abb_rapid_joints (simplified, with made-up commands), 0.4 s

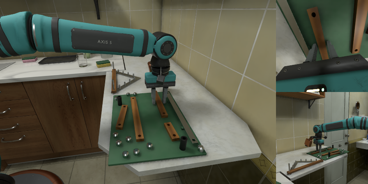R joints 14 12 88 0 80 -79, 762 -173 934, 0 0 -100, -91 42 0, 33. Camera 424 -580 1270, 44 75 -49, 85 -52 -3
MoveAbsJ [13.9,12.3,87.6,0.0,80.0,-79.0], v10, fine, tool0;
g_MoveTo 32.6;

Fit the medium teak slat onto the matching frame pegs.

MoveAbsJ [13.9,12.3,87.6,0.0,79.9,-79.1], v10, fine, tool0;
g_MoveTo 0.0;
